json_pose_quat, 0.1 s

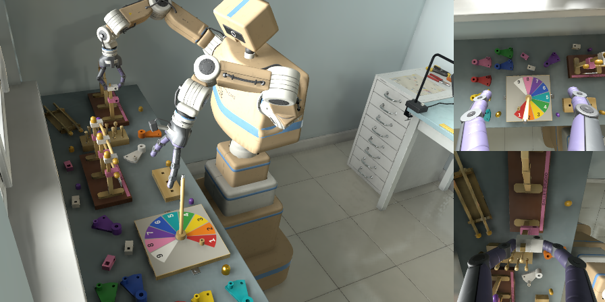R 471 -377 189, 0 -1 -100, -100 1 0, 38, tips 0 -27 146, 0 27 146. L 497 377 314, 37 0 -93, 0 -100 0, 126, tips 0 75 146, 0 -74 147. Base. Camera 789 1264 1051, -40 -71 -58, -90 43 9
{"right": {"position": [0.471, -0.377, 0.189], "rotation": [0.001, 0.704, -0.710, 0.003], "gripper": 0.038, "thumb": [0.000, -0.027, 0.146], "index": [0.000, 0.027, 0.146]}, "left": {"position": [0.497, 0.377, 0.314], "rotation": [0.000, -0.982, 0.000, -0.190], "gripper": 0.126, "thumb": [0.000, 0.075, 0.146], "index": [0.000, -0.074, 0.147]}, "base": [0.000, 0.000, 0.000]}

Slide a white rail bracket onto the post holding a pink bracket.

{"right": {"position": [0.471, -0.376, 0.187], "rotation": [0.002, 0.704, -0.710, 0.002], "gripper": 0.023, "thumb": [0.000, -0.018, 0.143], "index": [0.000, 0.011, 0.142]}, "left": {"position": [0.497, 0.377, 0.313]}}
